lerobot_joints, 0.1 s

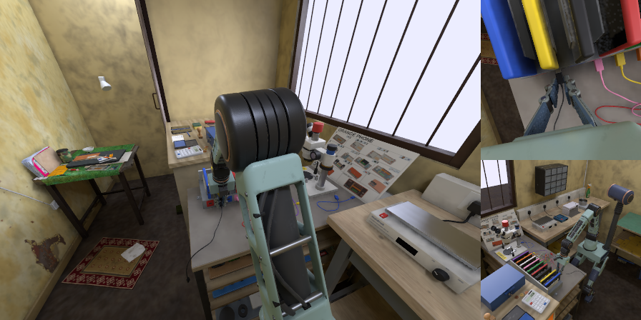R joints -13 20 -13 108 7 36 -3, 554 20 868, 27 0 -96, 0 -100 0, 15. Torso joints 227. Base. Camera 6 107 1391, 83 -27 -48, -31 -95 0
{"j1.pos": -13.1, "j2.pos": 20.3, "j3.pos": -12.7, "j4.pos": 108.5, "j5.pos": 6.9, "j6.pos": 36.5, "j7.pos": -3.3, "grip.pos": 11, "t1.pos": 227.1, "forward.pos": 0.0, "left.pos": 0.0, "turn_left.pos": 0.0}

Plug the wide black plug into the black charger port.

{"j1.pos": -12.7, "j2.pos": 21.3, "j3.pos": -12.6, "j4.pos": 107.1, "j5.pos": 7.2, "j6.pos": 36.5, "j7.pos": -3.7, "grip.pos": 0, "t1.pos": 227.1, "forward.pos": -0.1, "left.pos": 0.0, "turn_left.pos": 0.0}
